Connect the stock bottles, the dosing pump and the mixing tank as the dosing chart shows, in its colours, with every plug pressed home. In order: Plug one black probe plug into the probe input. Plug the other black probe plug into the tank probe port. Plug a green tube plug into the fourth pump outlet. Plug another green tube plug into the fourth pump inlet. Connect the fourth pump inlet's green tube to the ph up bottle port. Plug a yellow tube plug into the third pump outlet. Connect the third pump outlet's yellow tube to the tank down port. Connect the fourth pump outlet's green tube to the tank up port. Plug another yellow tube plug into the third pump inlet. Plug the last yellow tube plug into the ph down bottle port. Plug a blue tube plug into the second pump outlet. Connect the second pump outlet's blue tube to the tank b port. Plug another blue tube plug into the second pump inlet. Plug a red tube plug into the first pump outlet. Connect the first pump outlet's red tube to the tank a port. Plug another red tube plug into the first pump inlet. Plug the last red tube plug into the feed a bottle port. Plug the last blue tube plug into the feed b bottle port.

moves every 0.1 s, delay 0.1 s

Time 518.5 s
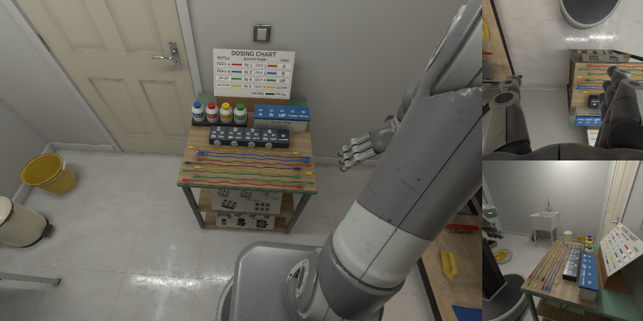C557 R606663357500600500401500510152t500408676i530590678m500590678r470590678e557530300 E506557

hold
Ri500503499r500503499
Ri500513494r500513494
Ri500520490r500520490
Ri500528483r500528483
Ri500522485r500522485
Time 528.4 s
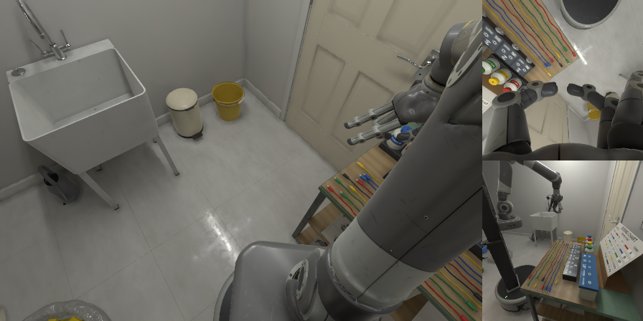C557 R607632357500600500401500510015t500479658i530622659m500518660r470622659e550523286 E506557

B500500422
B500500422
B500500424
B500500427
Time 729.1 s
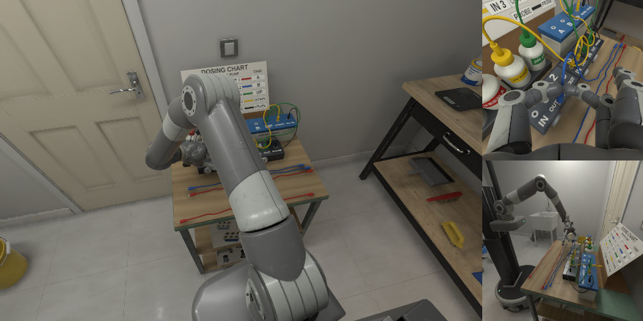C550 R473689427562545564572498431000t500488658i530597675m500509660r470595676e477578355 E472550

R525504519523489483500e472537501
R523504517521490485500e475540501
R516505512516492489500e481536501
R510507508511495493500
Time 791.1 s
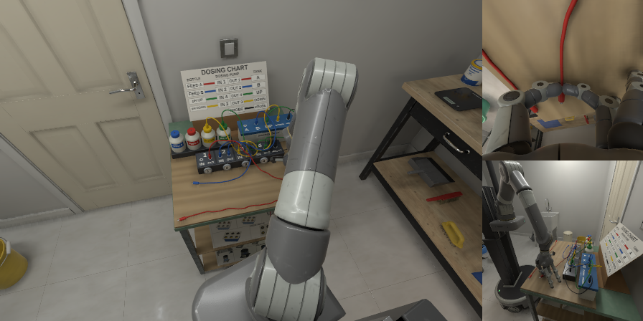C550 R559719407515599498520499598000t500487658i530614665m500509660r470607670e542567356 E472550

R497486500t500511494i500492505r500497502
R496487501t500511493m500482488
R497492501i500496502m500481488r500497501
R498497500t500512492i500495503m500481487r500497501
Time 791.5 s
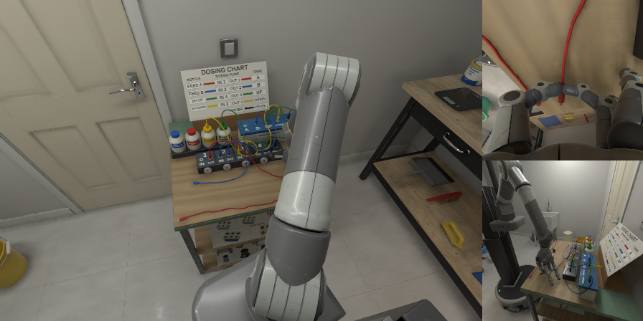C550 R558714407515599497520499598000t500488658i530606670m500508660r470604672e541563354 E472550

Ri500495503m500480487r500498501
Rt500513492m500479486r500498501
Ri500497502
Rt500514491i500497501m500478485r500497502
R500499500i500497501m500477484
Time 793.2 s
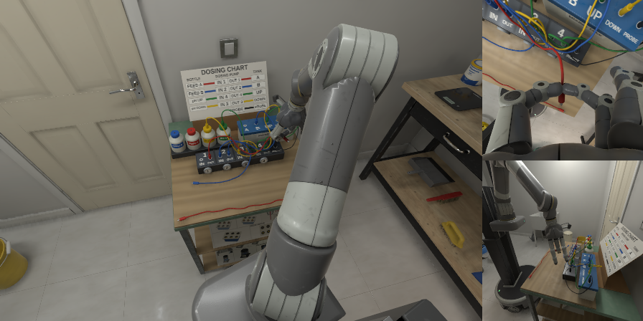C550 R541669429487597518583501555000t500488658i530594676m500508661r470595676e540546338 E472550

R478490524521527510500
R479497523521527507500
R480501522520526505500
R480502522520524503500
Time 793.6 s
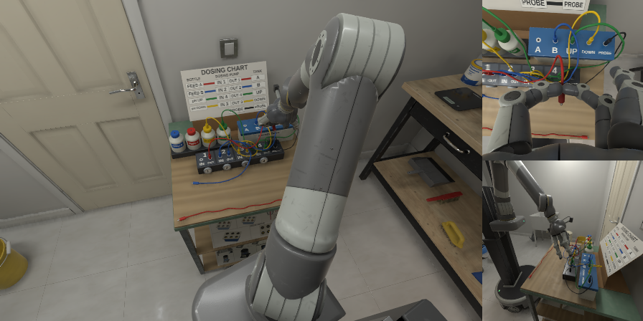C550 R531664441490585551598502517000t500488658i530594676m500508661r470595676e537540332 E472550

R481502520519523501500
R482501519518522499500e462506515
R483501518517521497500e464511518
R484503519517522495500e459518522
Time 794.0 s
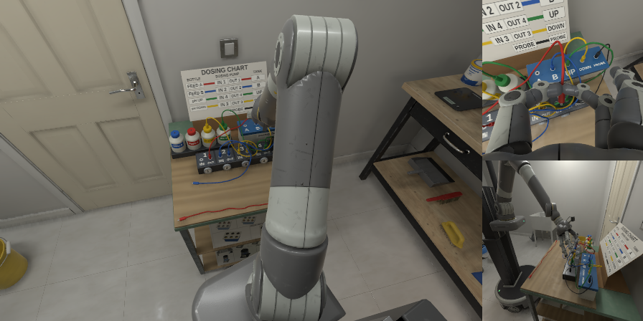C550 R523664452512566574598503481000t500488658i530594676m500508661r470595676e521542338 E472550

R482503521518523494500
R479503523518524492500
R477503524519523490500
R477504524519519488500
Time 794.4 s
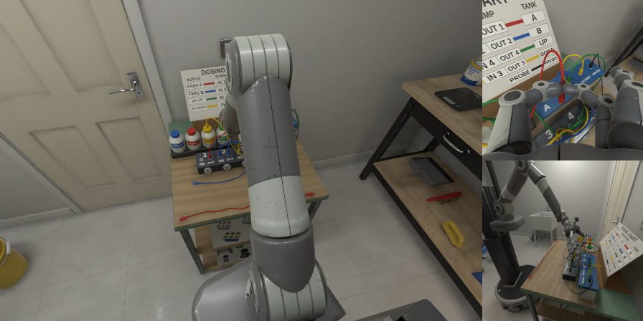C550 R515665462544543579586504450000t500488658i530594676m500508661r470595676e500556350 E472550

R478504523518512488500
R482503520515507489500
R488503514511504491500
R492507509508501494500
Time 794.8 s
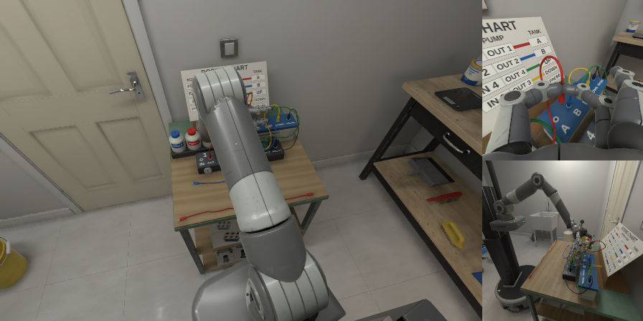C550 R508665470558521579580503440000t500488658i530594676m500508661r470595676e487572356 E472550

R496514504
R499522501
R500526500
R500525500
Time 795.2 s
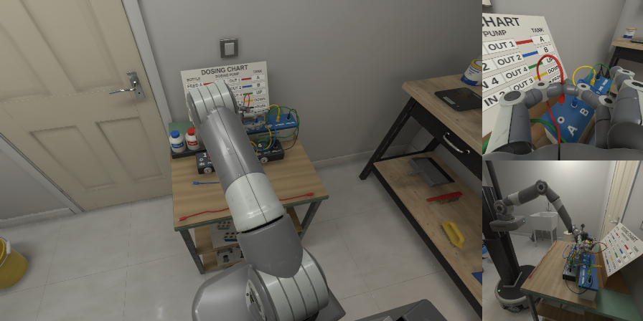C550 R506672472559515579580503440000t500488658i530594676m500508661r470595676e482582360 E472550

R500517500
R500510499e501509504
hold
hold
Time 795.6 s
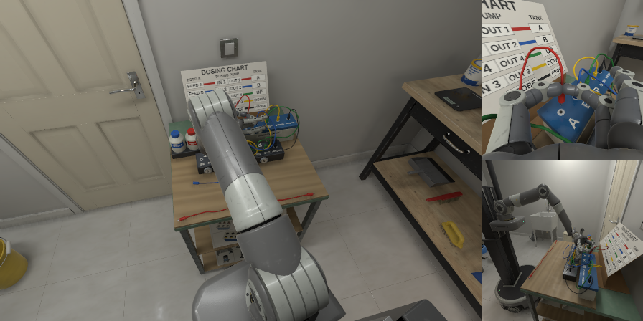C550 R506679472559514579580503440000t500488658i530594676m500508661r470595676e481589362 E472550

hold
hold
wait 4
R499502499
R499504499
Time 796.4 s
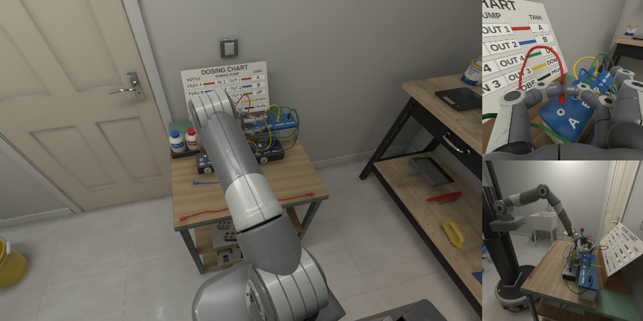C550 R506679472559515579580503440000t500488658i530594676m500508661r470595676e481589362 E472550

R499506499501500499500
R499507499
R499509499
R500507500
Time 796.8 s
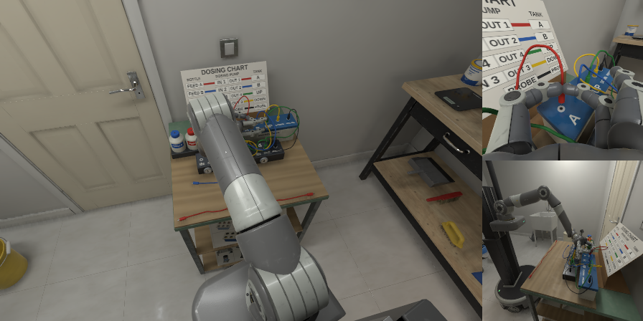C550 R506682472559513579580503440000t500488658i530594676m500508661r470595676e481591362 E472550

R500506500
R500505500
R500505500
R499504498
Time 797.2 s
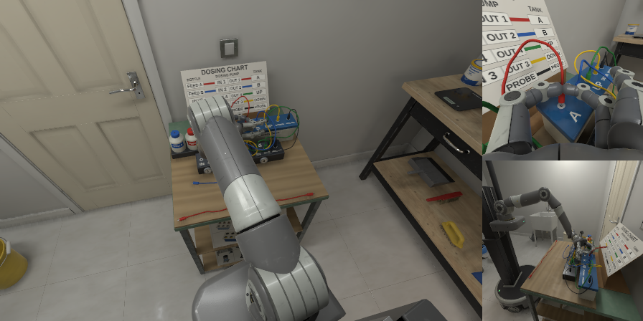C550 R506684472559513579580503440000t500488658i530594676m500508661r470595676e480594363 E472550

R498503497
R495503494
R493503492
R494505492
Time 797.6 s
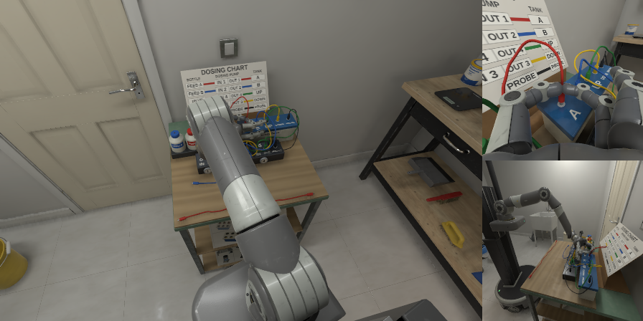C550 R505684471559513579580504440000t500488659i530594676m500508661r470595676e479594362 E472550

R494507494
R495509495m500474481
R495510495
R496510494
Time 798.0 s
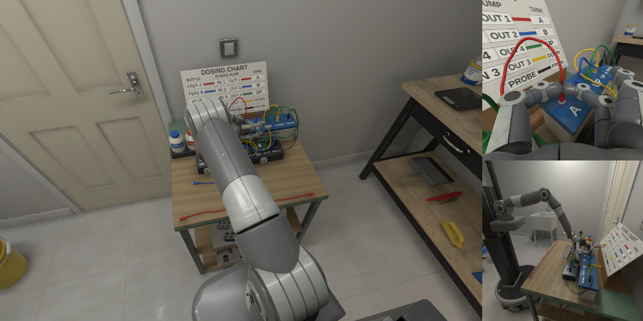C550 R504685470559512579580504440000t500488659i530594676m500508662r470595676e478594363 E472550

R496509495
R496507495
hold
R497505496
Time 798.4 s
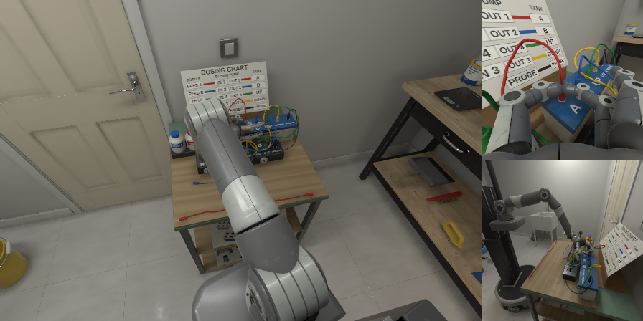C550 R504686470559512579580504440000t500488659i530594676m500508662r470595676e478595363 E472550

R497503497
R497502497
R498502497
hold
hold
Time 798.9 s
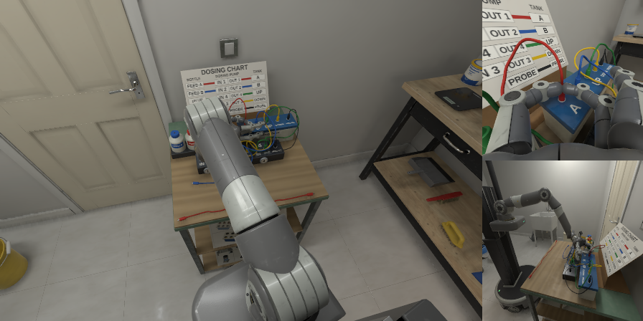C550 R504686470559513579580504440000t500488659i530594676m500508662r470595676e478595362 E472550

Rt500515489i500503499m500476482r500502499
R498501497t500506494i500513493m500489490r500513493
Rt500495499i500525485m500504497r500521488
Rt500491500m500510498r500523486
R498500497t500491500i500515489m500511499r500521485
R498498499t500492500i500510492m500508501r500515487
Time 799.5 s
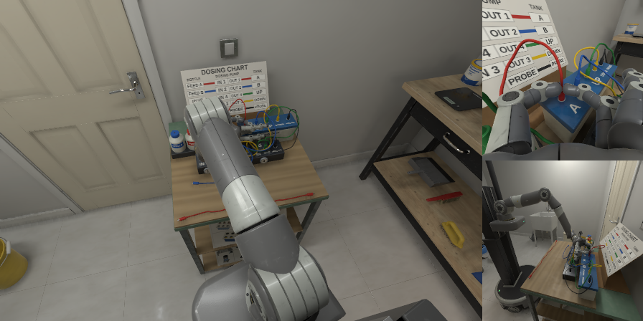C550 R504686469559513579580503440006t500484658i530617663m500514659r470617663e478594362 E472550

R498492499t500494499i500506495m500503500r500511489
R497487498r500509491
R496484495t500497500m500499500r500508491
R496484491r500508492
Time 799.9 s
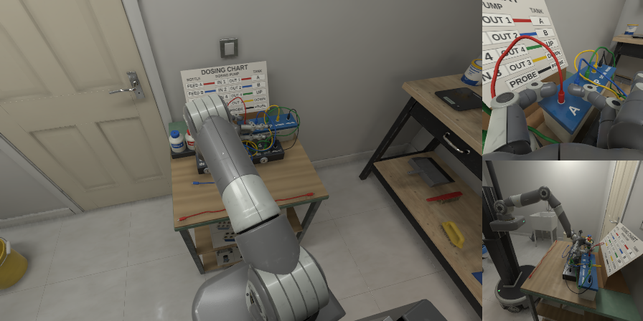C550 R504682469559513579580503440017t500478657i530624657m500519660r470627655e478590361 E472550

R497488487499501501500r500500499
R498490485497500502500t500500501r500498502e504479494
R500488484494499504500t500502500r500497503e511470492
R502485484490499506500t500503500r500499501e518461489
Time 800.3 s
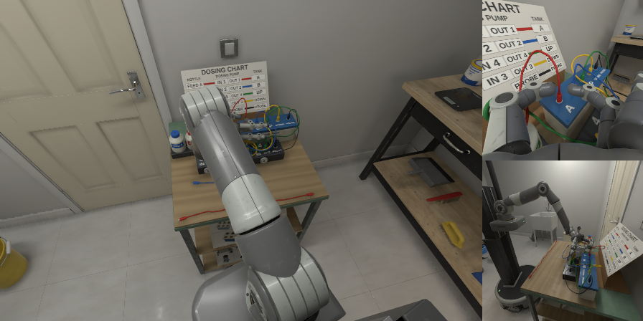C550 R502677464559516579580503440018t500477658i530624657m500518660r470626656e479583358 E472550

R504482483486496508500
R506482479483493511500
R509484472481489511500
R511487465480486510500
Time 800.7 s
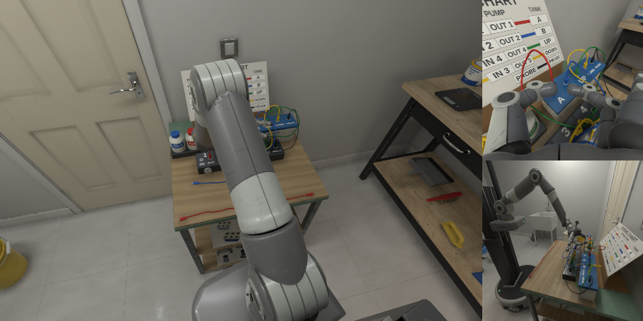C550 R504670454548541577584502446015t500479658i530624657m500518660r470624658e494556348 E472550

R512491461480484509500
R513495459481483507500
R517498460484481505500
R520499463486480504500
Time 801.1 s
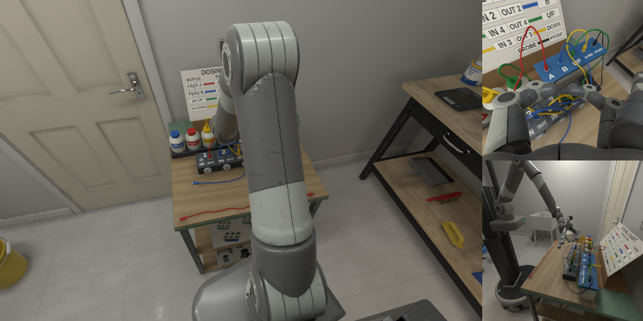C550 R508667437524566571595500469015t500480658i530624657m500518660r470624658e511539332 E472550

R523500469488482503500
R523500476490483502500
R523500481490484501500
R525500483489485500500
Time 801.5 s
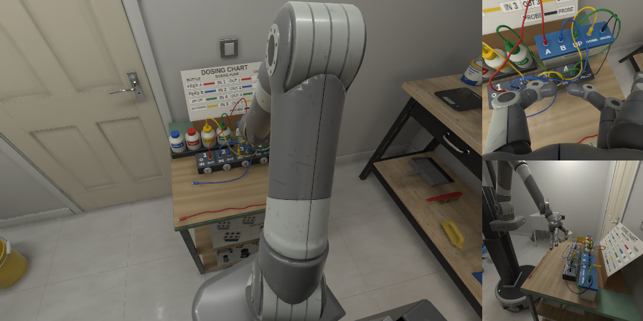C550 R516667425505576565600500492015t500480658i530624657m500518660r470624658e522533325 E472550

R526500485489485500500
R527500486489484500500
R529499485488483499500
R530499485488482498500
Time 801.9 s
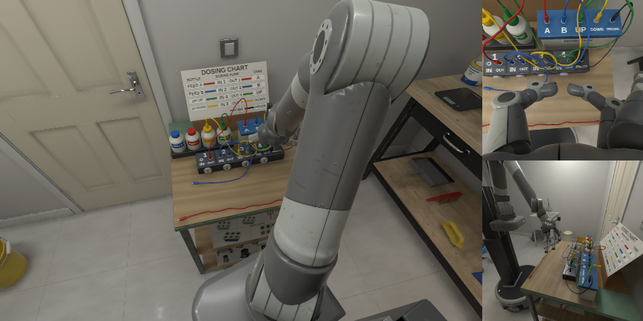C550 R526667417492585552599499516015t500480658i530624657m500518660r470624658e535532319 E472550

R528499485489481497500
R529500485489479496500
R528500485489478495500
R528500485489477494500
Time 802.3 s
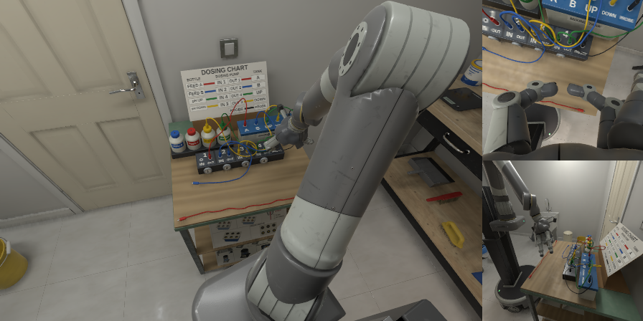C550 R538667410484593533590499544015t500480658i530624657m500518660r470624658e543533317 E472550

R528500485490475493500
R528500485491473492500
R527501485492472491500
R527504485493471490500e508506505
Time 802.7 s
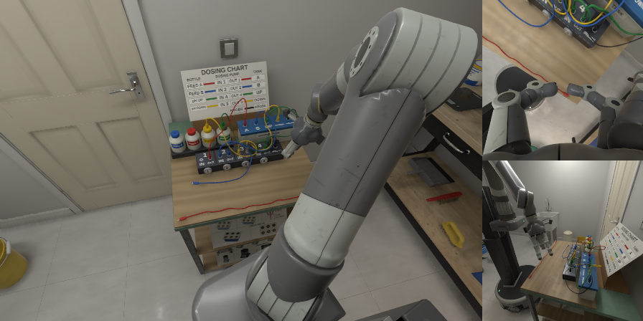C550 R550667402485598514567499574015t500480658i530624657m500518660r470624658e547535318 E472550

R526509485494471489500e507506505
R527519484495470489500
R526530484496470488500
R524542484498472488500
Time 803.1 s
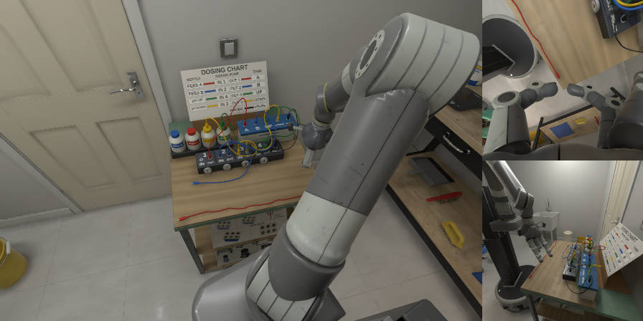C550 R564673394499600500521500598015t500480658i530624657m500518660r470624658e551538322 E472550

R521550485499475489500
R517553488500481492500
R511552492501486494500
R506546495501492496500
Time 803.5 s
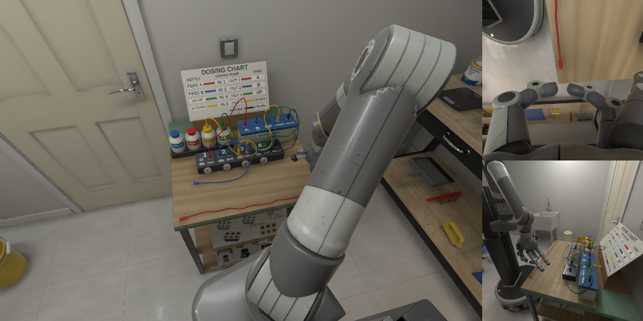C550 R572692389512599501490501599015t500480658i530624657m500518660r470624658e553544330 E472550

R502537498
R501524500
R500513500
hold
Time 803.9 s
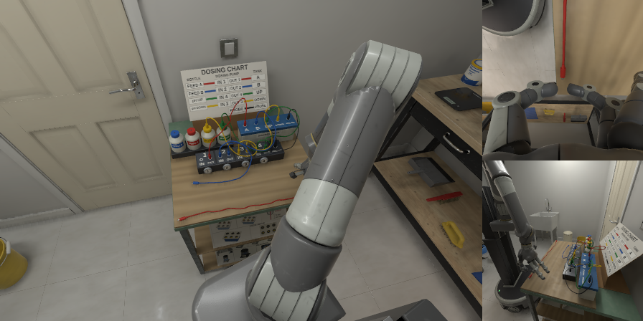C550 R574709387515599502483501598015t500480658i530624657m500518660r470624658e554553340 E472550

R500501500
hold
hold
hold
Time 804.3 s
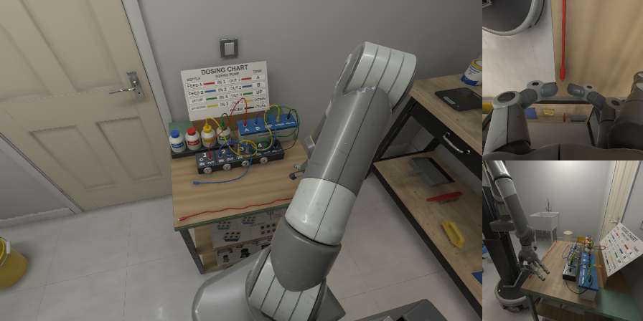C550 R574709387515599502483500598015t500480658i530624657m500518660r470624658e553554341 E472550

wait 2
R498502499
R495504499
R492508499501499500500
R490513499e494507510
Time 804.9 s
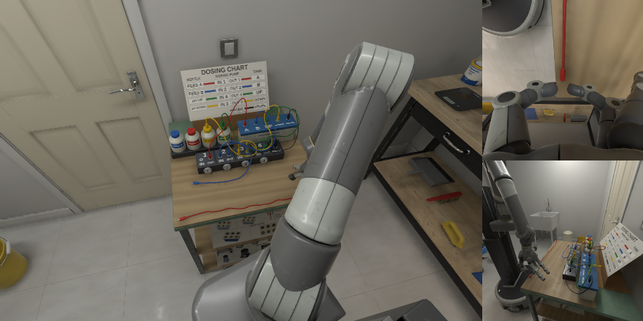C550 R572711387515599503483500598015t500480658i530624657m500518660r470624658e552554342 E472550

R491517498500499499500e494510513
R493517498e493511514
R495515499e494509511
R498511499t500503500m500496500r500501499e496508508
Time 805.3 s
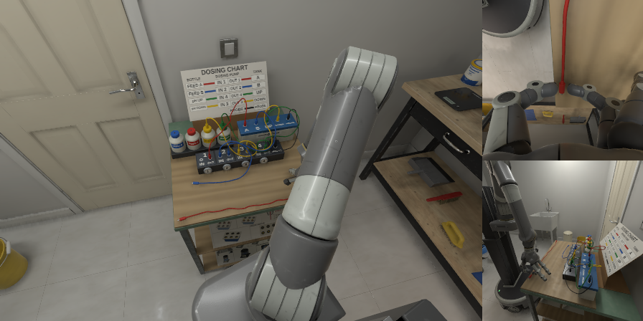C550 R569717386516599503482500598015t500480658i530624657m500518660r470624658e550558346 E472550

R500506500t500504500m500495500e498504504
R500502500t500504500e499501501
Rt500504500m500495500e499500501
R500500500t500504500m500495500
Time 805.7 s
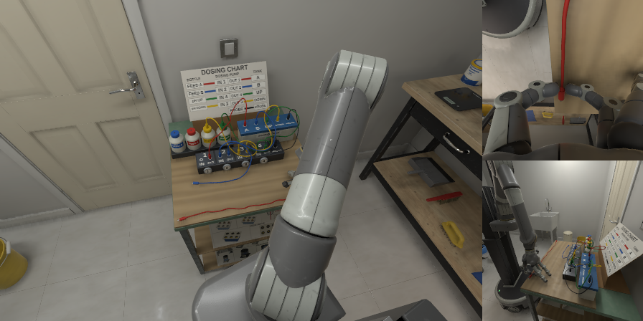C550 R569720386516599503481500598007t500483658i530624657m500513660r470623659e549560349 E472550

Rt500504500m500495500
Rt500504500m500495500
Rt500504500m500500501
Rt500503498i500499501m500495497r500501499
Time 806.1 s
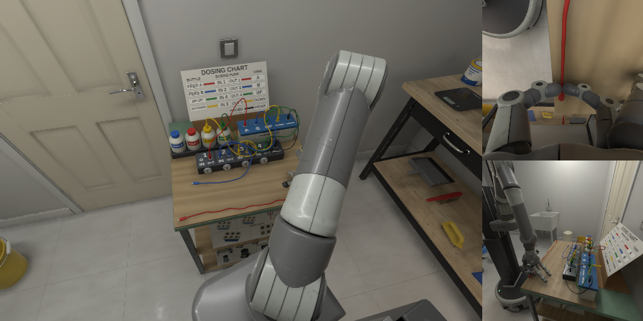C550 R569721386516599503481500598000t500486658i530624657m500509660r470623659e549560349 E472550

Rt500509494i500494505m500485490r500498502
Rt500514491i500493506m500476484r500494505
Rt500515490i500492506m500475482r500492507
Ri500492506r500491507
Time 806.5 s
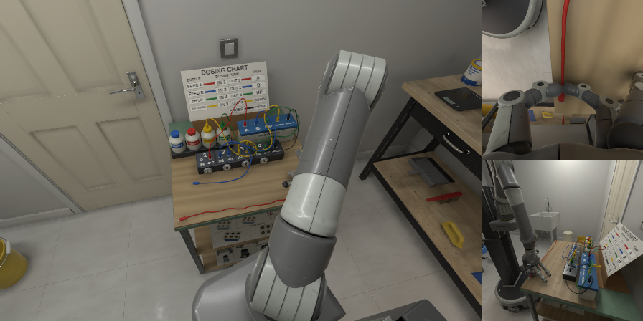C550 R569721387516599503481500598000t500487658i530621660m500509660r470618663e549560349 E472550

R500501499i500492506m500475482r500493505
Ri500492506r500495504
Rr500496503
Rr500497502
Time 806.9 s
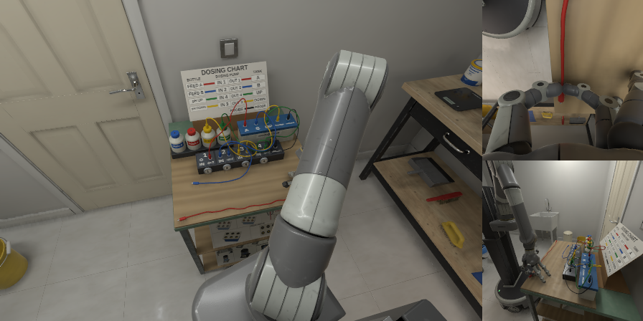C550 R569720387515599504481499598000t500487658i530619662m500509660r470611668e549560349 E472550

hold
hold
R500500499i500492506
R500498499r500498501
R501493499
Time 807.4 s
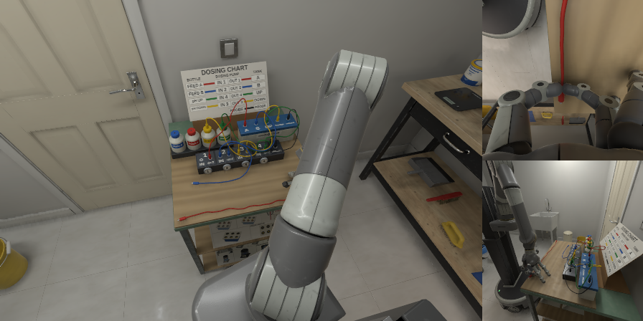C550 R569720387515599504481499598000t500487658i530617663m500509660r470608670e549560348 E472550

R503489499i500492505r500498501
R508487501i500492505r500497502
R513488503i500492505r500497502
R515492504i500492505
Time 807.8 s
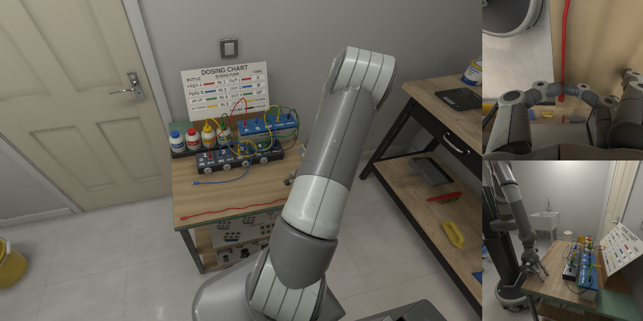C550 R570716386516599503481500598000t500487658i530608669m500509660r470605672e551557346 E472550

R514496503i500492505r500499500
R509499502i500492504r500501499
R504500501r500500499
Rr500497501
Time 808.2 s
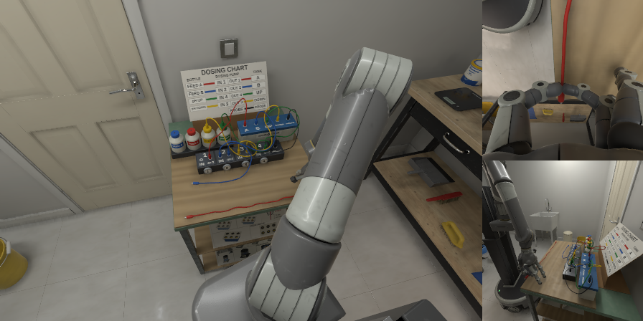C550 R576714388516599503481500598000t500487658i530598675m500509660r470603673e555557343 E472550

Ri500498501r500496502
Rr500494503
hold
R499499500
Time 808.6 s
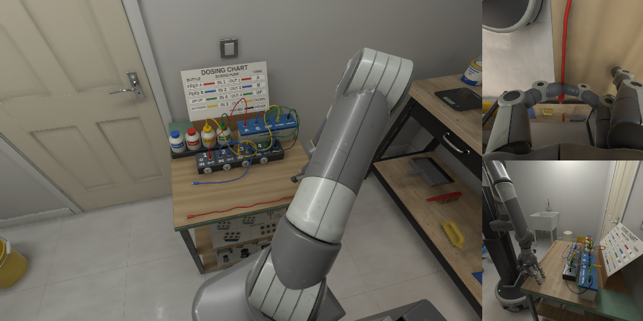C550 R576714388516599503481500598000t500487658i530595676m500509660r470598675e555557343 E472550

R498497501500501500500i500499500r500497501
R495492502500503500500
R487480504500509500500
R477468507500514501500
